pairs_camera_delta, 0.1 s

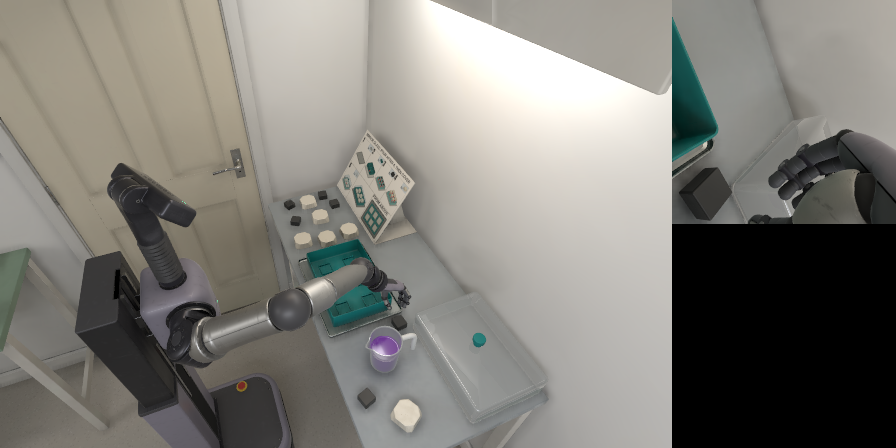R 182 248 1175, 18 89 43, 89 -33 31, 24, tips 13 21 105, 17 57 105, 3 57 105, -11 58 102. Base. Camera 1099, -3 -73 -68

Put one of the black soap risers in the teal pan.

position x=+23 y=+28 z=+22 rotation rx=-1.1 ry=+0.3 rz=+0.1 grip=+1 thumb thumb_x=+0 thumb_y=+0 thumb_z=+0 index index_x=+0 index_y=+0 index_z=+0 middle middle_x=+0 middle_y=+0 middle_z=+0 ring ring_x=+0 ring_y=+0 ring_z=+0 | base forward=+0 left=+0 turn_left=+0.0
